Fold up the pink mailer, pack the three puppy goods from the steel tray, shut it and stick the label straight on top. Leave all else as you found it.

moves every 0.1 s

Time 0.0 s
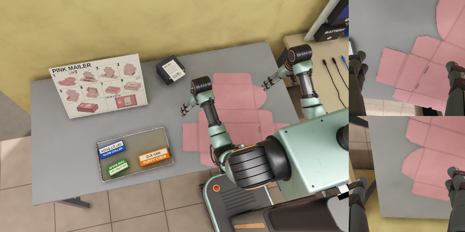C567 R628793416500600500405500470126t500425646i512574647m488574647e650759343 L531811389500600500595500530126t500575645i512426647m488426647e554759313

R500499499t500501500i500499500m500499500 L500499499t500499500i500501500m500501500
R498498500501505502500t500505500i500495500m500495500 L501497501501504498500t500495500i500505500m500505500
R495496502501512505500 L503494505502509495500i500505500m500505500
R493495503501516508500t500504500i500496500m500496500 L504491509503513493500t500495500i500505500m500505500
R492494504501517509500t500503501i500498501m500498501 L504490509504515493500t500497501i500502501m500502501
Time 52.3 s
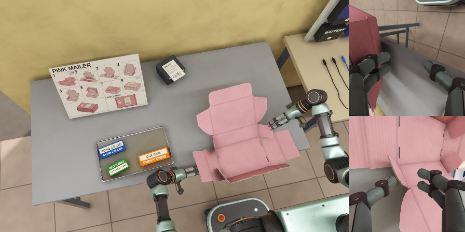C567 R625816369446579472428439467035t500474645i512525646m488525646e672781308 L523835315565572525429569486055t500537645i512464647m488464647e505770226

R503499504507490500500
R502499501
hold
hold
R501499502504494500500
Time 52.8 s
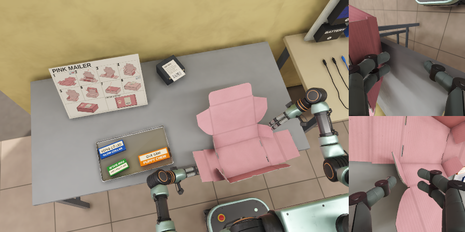C567 R626816370448581472430441460035t500474645i512525646m488525646e671781309 L524835315565572525429569486055t500537645i512464647m488464647e505770226

R501500503508488499500
R497508500508489499500
R491518495504494500500
R485528490502498500500
R482531488
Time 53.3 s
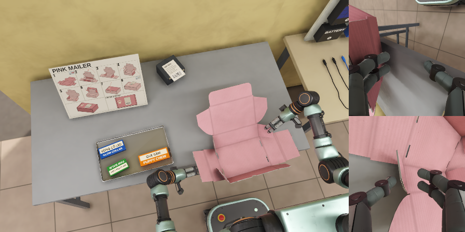C567 R621825368452583472436445446035t500474645i512525646m488525646e666781308 L523835315565572525429569486055t500537645i512464647m488464647e505770226

R488522491
R496508496500500500500
hold
Rt500504500i500496500m500497500
Ri500495500m500496500
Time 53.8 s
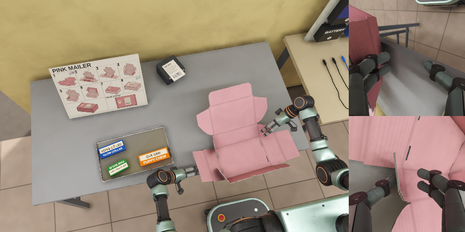C567 R619829367452583472436446446032t500476645i512524646m488524646e664782305 L523835315565572525429569486055t500537645i512464647m488464647e505770226

Rt500505500
Rt500505500i500495500m500496500
Rt500504500i500495500m500496500
Rt500504500i500495500m500496500
Rt500505500i500495500m500496500
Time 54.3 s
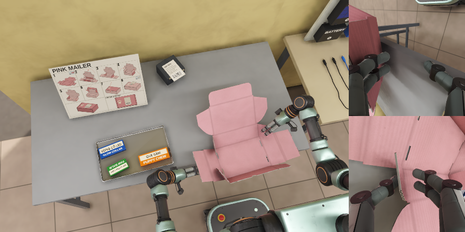C567 R619829367452583472436446446019t500482645i512517646m488518646e664782305 L523835315565572525429569486055t500537645i512464647m488464647e505770226

Ri500495500m500496500
Rt500505500i500495500m500496500
Rt500505500i500495500m500496500
Rt500505500i500495500m500496500
Rt500505500i500495500m500496500
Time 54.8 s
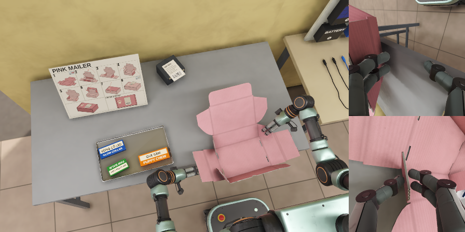C567 R619829367452583472436446446006t500488646i512510647m488513646e664782305 L523835315565572525429569486055t500537645i512464647m488464647e505770226

Rt500505500i500495500m500496500
Rt500505500i500495500m500496500
Rt500500499i500499500m500496501
Ri500500499m500496500
Rm500495500
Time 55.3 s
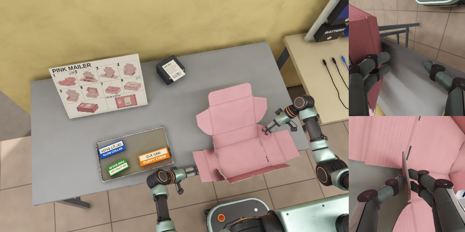C567 R619829367452583472436446446002t500489646i512508647m488508647e664782305 L523835315565572525429569486055t500537645i512464647m488464647e505770226

Rt500508497i500494498m500496498
Rt500519492i500486494m500490495
Rt500527485i500480490m500483490
Rt500527484i500479489m500481489
Ri500478489
Rt500525485
hold
Ri500478488
hold
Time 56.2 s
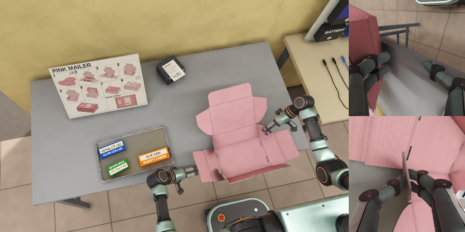C567 R619829367452584472436446446000t500492645i512506646m488507646e664782305 L523835315565572525429569486055t500537645i512464647m488464647e505770226

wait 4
R501500499501500501500
R502500495507500503500
R504499491514500504500
R504499488518500505500
R504500488519500506500
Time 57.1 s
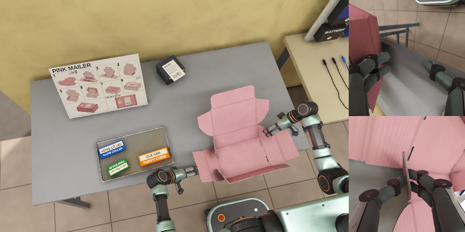C567 R619829365448585486438452437000t500492645i512506646m488507646e667787295 L523835315565572525429569486055t500537645i512464647m488464647e505770226

R504501488519500506500
R504502489518500506500
R504503489518500506500
R504504490518500506500
R504505490518500506500
